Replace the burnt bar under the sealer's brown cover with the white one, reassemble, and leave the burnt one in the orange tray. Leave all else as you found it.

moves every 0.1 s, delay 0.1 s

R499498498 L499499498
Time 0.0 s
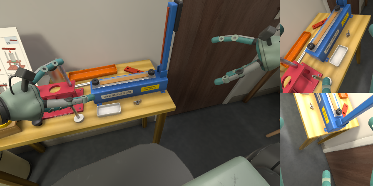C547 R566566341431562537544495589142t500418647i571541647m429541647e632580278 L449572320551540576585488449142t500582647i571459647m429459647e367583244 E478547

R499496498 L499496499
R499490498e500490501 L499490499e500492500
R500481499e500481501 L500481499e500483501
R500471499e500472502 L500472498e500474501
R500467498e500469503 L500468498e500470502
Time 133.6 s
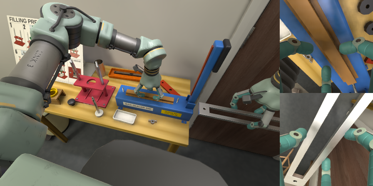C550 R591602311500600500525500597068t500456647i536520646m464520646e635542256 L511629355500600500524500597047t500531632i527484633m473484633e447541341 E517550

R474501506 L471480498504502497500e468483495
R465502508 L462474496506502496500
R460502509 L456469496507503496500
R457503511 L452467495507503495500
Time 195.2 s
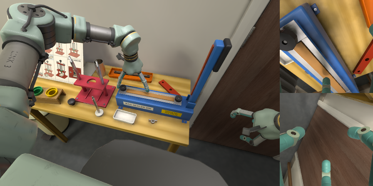C550 R601622311500591542525459588080t500452647i542524647m458524647e643557231 L495626373508600503523495597142t500582646i575456644m429459647e431542340 E517550

L507499503i493506504
L507498503i491506504
L508498501i489505504
L508498499i488505505
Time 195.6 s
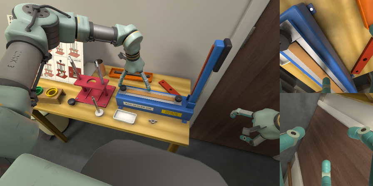C550 R601622311500591542525459588080t500452647i542524647m458524647e643557231 L497626375508600503524495597142t500582646i576459645m429459647e434542340 E517550

L509499497i488504504
L509498496i487503505
L510498496
L500498498500500500500i486502505
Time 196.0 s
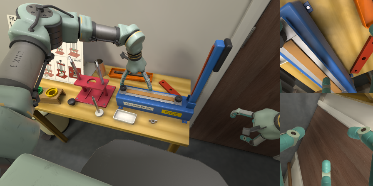C550 R601622311500591542525459588080t500452647i542524647m458524647e643557230 L499626375508600504524494597142t500582646i575463646m429459647e436542340 E517550

L497499499i486501504
Li486500504
Li488498503
Li489497503
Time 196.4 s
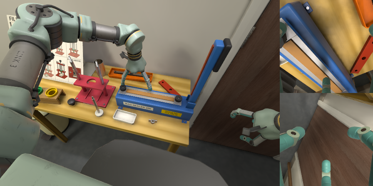C550 R601622311500591542525459588080t500452647i542524647m458524647e643557231 L498625375508600504525494597142t500582646i570463648m429459647e435542340 E517550

Li490496502
Li491496502
L500498500i492495502
L499496504i492495501
L499489505501500500500i493495501
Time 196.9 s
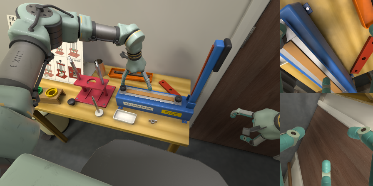C550 R601622311500591542525459588080t500452647i542524647m458524647e643557230 L498625376508600504525494597142t500582646i568460648m429459647e435542340 E517550

L500481503503502501500
L502474496507505503500i497498500
L504472490510507505500i503501499
L507474482513510506500i507502498
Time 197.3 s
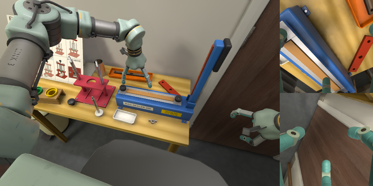C550 R601622311500591542525459588080t500452647i542524647m458524647e643557231 L498619377506599508529490595142t500582646i562456649m429459647e435536340 E517550

L511477477515511506500i508502498
L514481473515513506500
L516484470515513507500
L517486468515513507500
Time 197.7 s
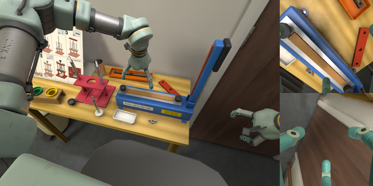C550 R601622311500591542525459588080t500452647i542524647m458524647e643557231 L502612370501597525543477588142t500582646i570459647m429459647e438527338 E517550

L516488467516512507500
L516490467516512506500
L516492467515513506500
L515494469514512506500
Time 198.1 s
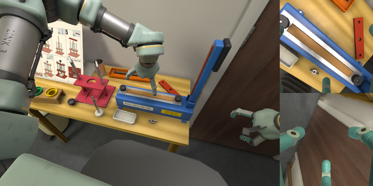C550 R601622311499591542525459588080t500452647i542524647m458524647e643557231 L508608359499590543557465575142t500582646i571459647m429459647e448520336 E517550

L513495473512510506500
L510496479510508505500
L507497485507506503500
L503498491
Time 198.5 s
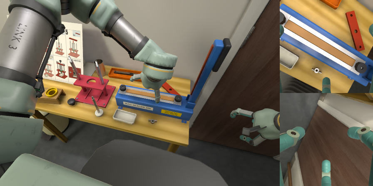C550 R601622312499591542525459588080t500452647i542524647m458524647e643557231 L512606351499583555568460562142t500582646i571459647m429459647e459516334 E517550

hold
hold
L499499499
hold
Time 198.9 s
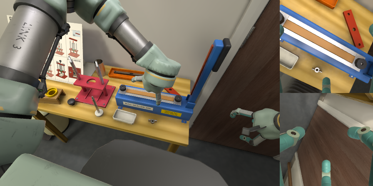C550 R601622312500591542525459588080t500452647i542524647m458524647e643557231 L513606350499582557569459559142t500582646i571459647m429459647e460516334 E517550

hold
hold
hold
hold
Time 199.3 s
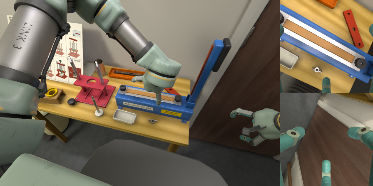C550 R601622312499591542525459588080t500452647i542524647m458524647e643557231 L513606350499582557569459559142t500582646i571459647m429459647e460516334 E517550

hold
hold
hold
hold
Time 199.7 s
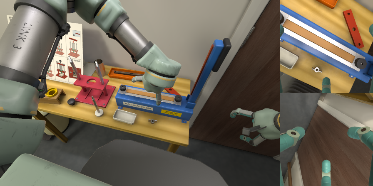C550 R601622312500591542525459588080t500452647i542524647m458524647e643557231 L513606350499582557569459559142t500582646i571459647m429459647e460516334 E517550

hold
hold
hold
hold
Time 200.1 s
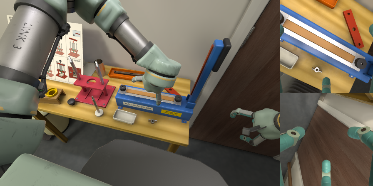C550 R601622312500591542525459588080t500452647i542524647m458524647e643557231 L513606350499582557569459559142t500582646i571459647m429459647e460516334 E517550

done
